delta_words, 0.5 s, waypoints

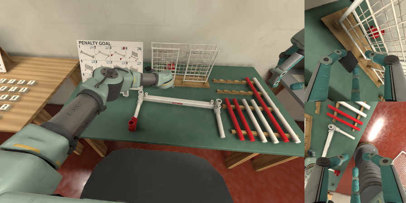R 360 225 271, 0 100 0, -19 0 -98, 40, tips 0 -28 147, 25 14 147, -24 14 147. L 89 541 641, 13 67 73, 12 -74 66, 52, tips 0 36 146, 30 -16 150, -29 -15 150. Base. Head 5 49. Camera 608, 0 76 65, 100 0 0

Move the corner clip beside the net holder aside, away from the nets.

R up 5 near 1 tipaway 0 open 1t500500500i500500500m500500500 L right 1 up 110 near 1 tipaway 0 close 15t500500500i492501499m508501498 B500500500
